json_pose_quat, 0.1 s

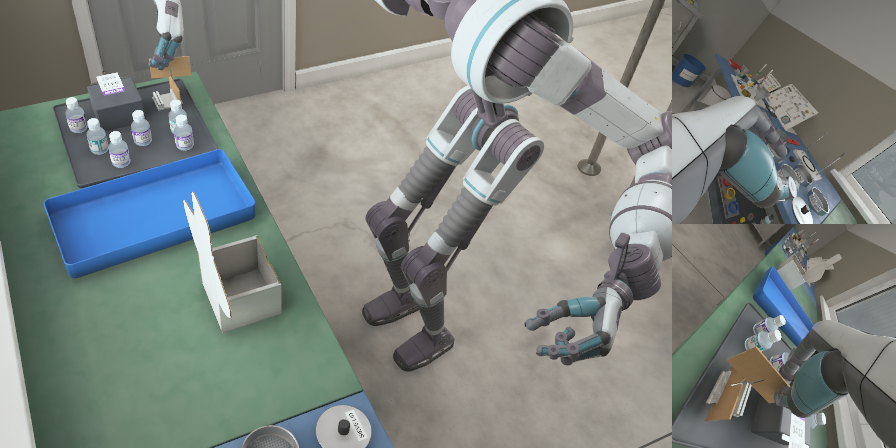R 586 -530 135, 44 -3 -90, 22 97 7, 0, tips 22 49 153, 29 67 154, 5 67 154. L 295 653 207, 92 -34 -18, -36 -93 -6, 20, tips 22 -30 153, 23 -86 155, 9 -54 93. Base. Camera 1002 1073 1234, -36 -58 -73, -87 48 5
{"right": {"position": [0.586, -0.530, 0.135], "rotation": [0.224, 0.114, 0.968, 0.009], "gripper": 0.000, "thumb": [0.022, 0.049, 0.153], "index": [0.029, 0.067, 0.154], "middle": [0.005, 0.067, 0.154]}, "left": {"position": [0.295, 0.653, 0.207], "rotation": [0.095, 0.753, -0.160, 0.632], "gripper": 0.020, "thumb": [0.022, -0.030, 0.153], "index": [0.023, -0.086, 0.155], "middle": [0.009, -0.054, 0.093]}, "base": [0.000, 0.000, 0.000]}

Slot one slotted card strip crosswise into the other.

{"right": {"position": [0.584, -0.527, 0.134], "rotation": [0.223, 0.042, 0.974, 0.025], "thumb": [0.023, 0.060, 0.148], "index": [0.029, 0.059, 0.151], "middle": [0.006, 0.063, 0.152]}, "left": {"thumb": [0.022, -0.030, 0.154], "middle": [0.008, -0.054, 0.094]}}
